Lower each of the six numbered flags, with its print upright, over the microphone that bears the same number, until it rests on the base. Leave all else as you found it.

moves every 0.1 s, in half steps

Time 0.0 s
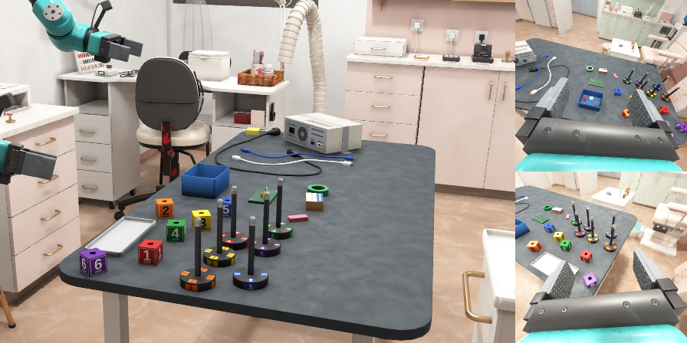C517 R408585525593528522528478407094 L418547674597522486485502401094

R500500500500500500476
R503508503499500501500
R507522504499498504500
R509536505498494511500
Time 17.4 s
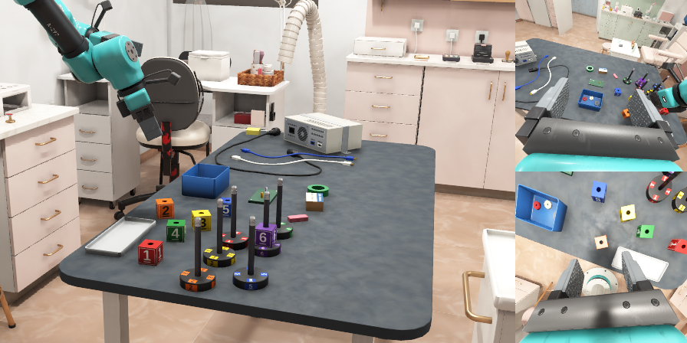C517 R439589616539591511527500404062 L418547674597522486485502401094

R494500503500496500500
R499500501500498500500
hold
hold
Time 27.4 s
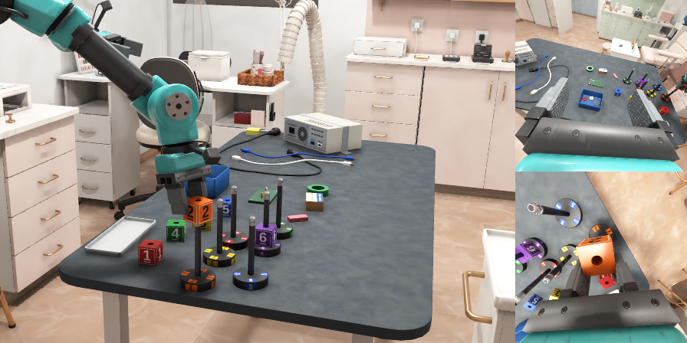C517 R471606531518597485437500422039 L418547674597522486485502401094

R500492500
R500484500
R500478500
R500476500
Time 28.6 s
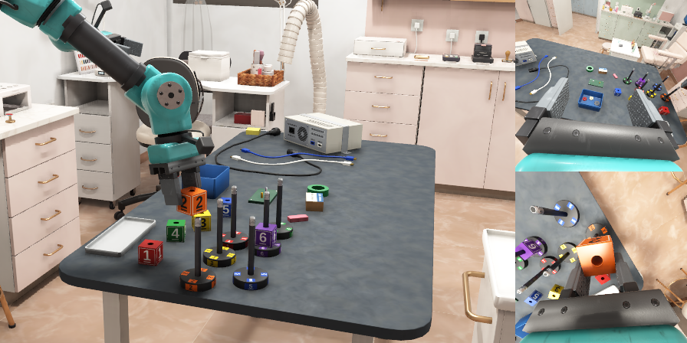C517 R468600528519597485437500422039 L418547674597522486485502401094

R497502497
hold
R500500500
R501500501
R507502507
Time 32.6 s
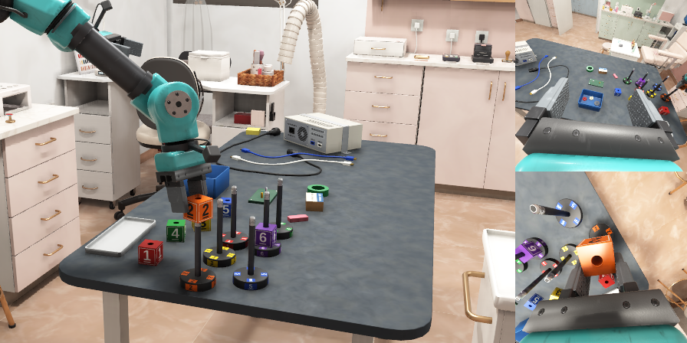C517 R471605531518597485437500422039 L418547674597522486485502401094

R500508500501500499500
hold
hold
hold
R500492500
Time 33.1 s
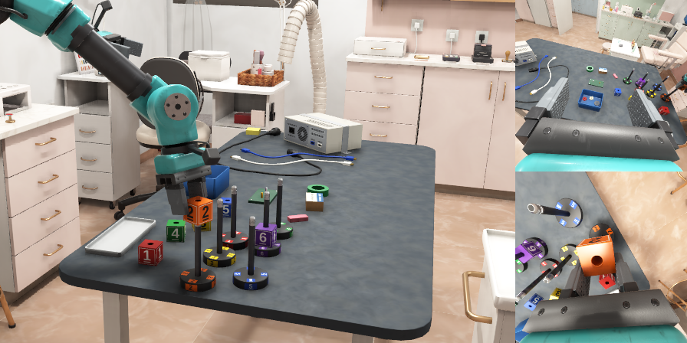C517 R471606531519597485437500422039 L418547674597522486485502401094

R500484500
R500476500
R500476500
R500484500
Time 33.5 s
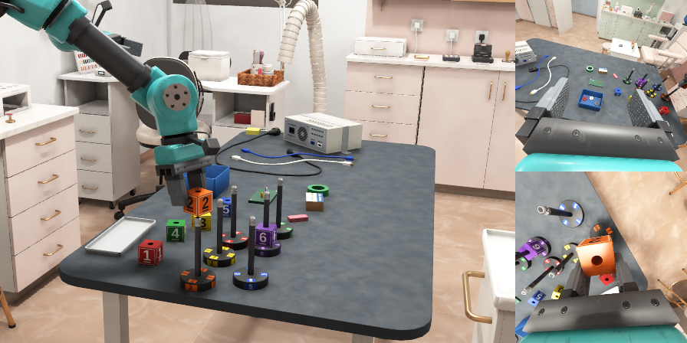C517 R471601531519597485437500422039 L418547674597522486485502401094

hold
hold
hold
R500508500
R501514501500500503500
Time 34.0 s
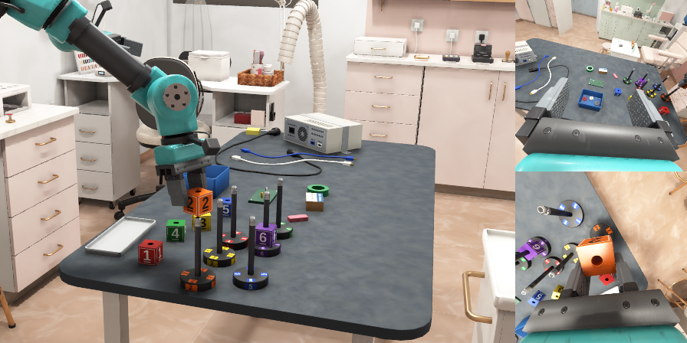C517 R471602531519597485437500422039 L418547674597522486485502401094

R501516501
R500514500500500500500
R500512500
R500512500
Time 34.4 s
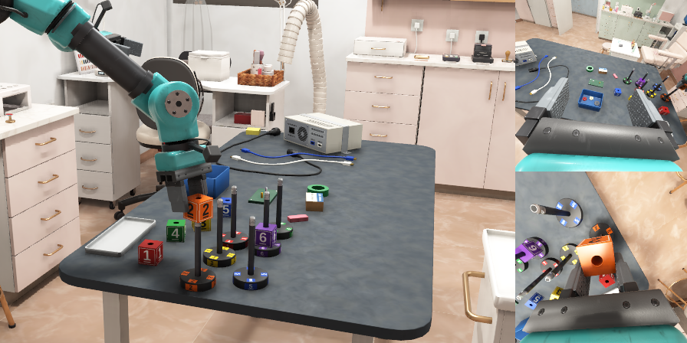C517 R471605531518597485437500422039 L418547674597522486485502401094

R500508500
hold
R500500500
hold
R500502500
R500512500
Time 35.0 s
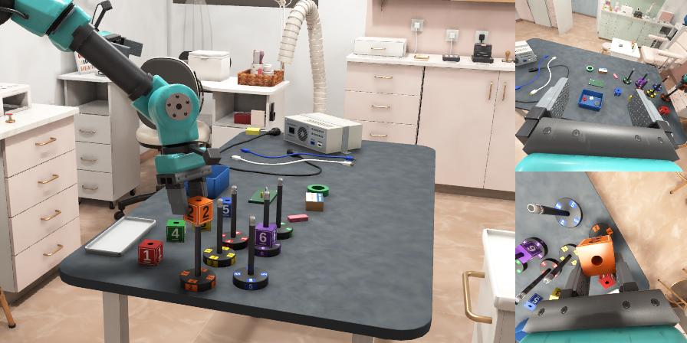C517 R471606531518597485437500422039 L418547674597522486485502401094

R500524500
R500540500
R500556500
R500568500
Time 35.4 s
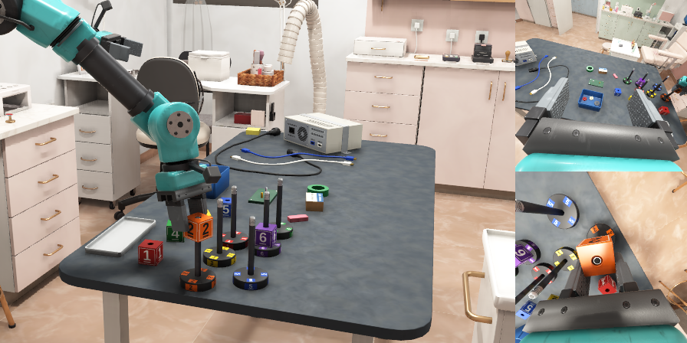C517 R471616531518597485437500422039 L418547674597522486485502401094

R500570500
R500568500
R500560500
R500546500
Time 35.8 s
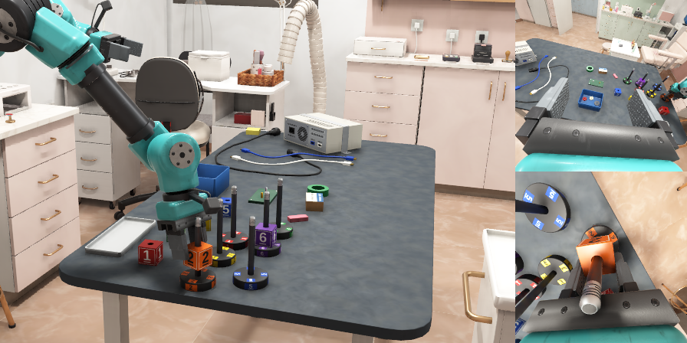C517 R471630531518597485437500422039 L418547674597522486485502401094

R500534500
R500524500
R500514500
R500508500
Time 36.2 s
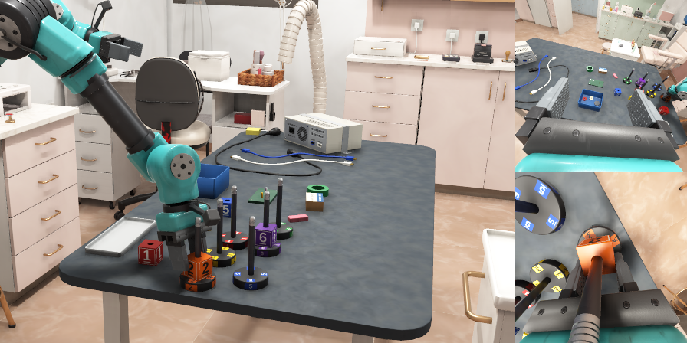C517 R471635531518597485437500422040 L418547674597522486485502401094

hold
hold
R500502500500500500522
hold
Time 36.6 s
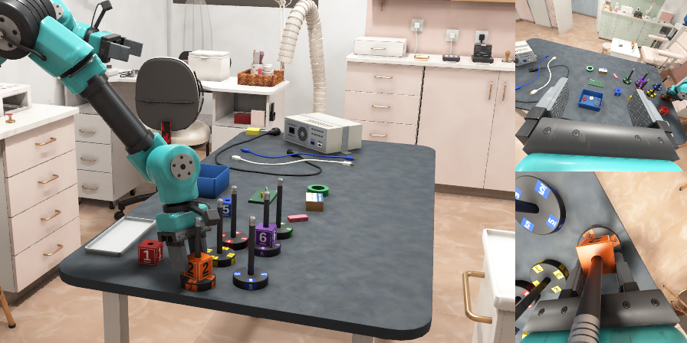C517 R471635531518597485437500422045 L418547674597522486485502401094

hold
hold
hold
hold
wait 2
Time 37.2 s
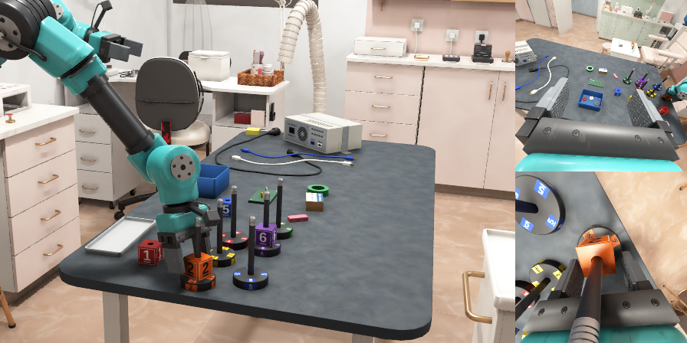C517 R471635531518597485437500422061 L418547674597522486485502401094

R493488504
R482476513500500500508
R470458524500498500500
R459446532499494499500
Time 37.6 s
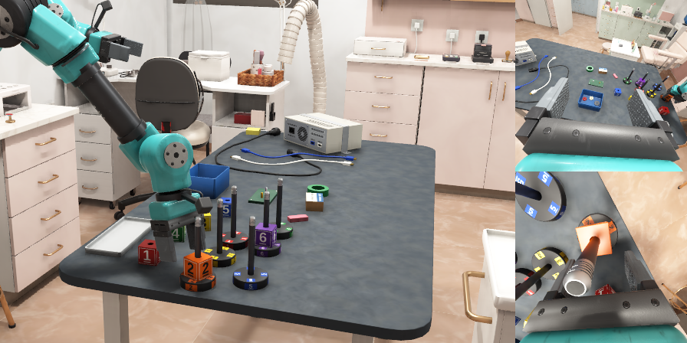C517 R466628535519597485438500421069 L418547674597522486485502401094

R452442540497484494500
R449450540495474490500
R446460540494470489500
R446472540494470489500
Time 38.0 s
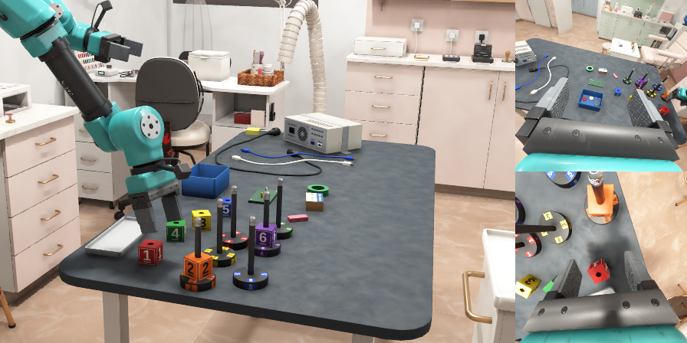C517 R455618543528595486454500411069 L418547674596522486485502401094

R450488536495474490500
R456502530497478492500
R461514527498480493500
R467518524498482493500
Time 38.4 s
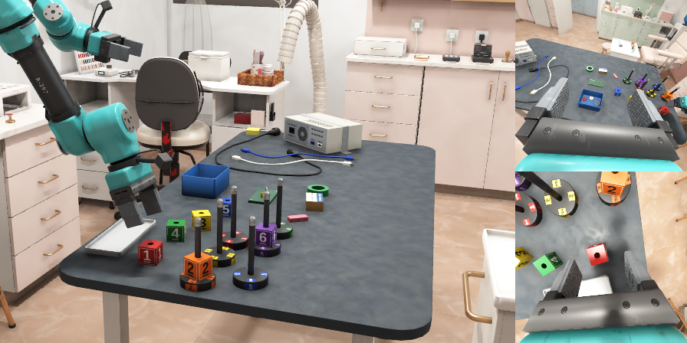C517 R445618550536593488469500405069 L418547674597522486485502401094

R470524521500484494500
R475530518498488496500
R485534513500492497500
R495530506
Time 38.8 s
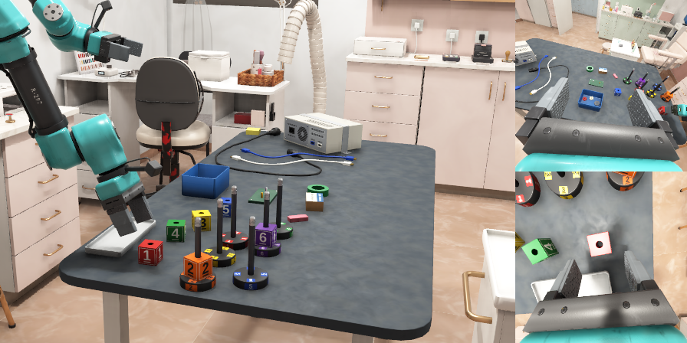C517 R440625554539591490477500403069 L418547674597522486485502401094

R500518500
hold
hold
hold
R503516500500498500500
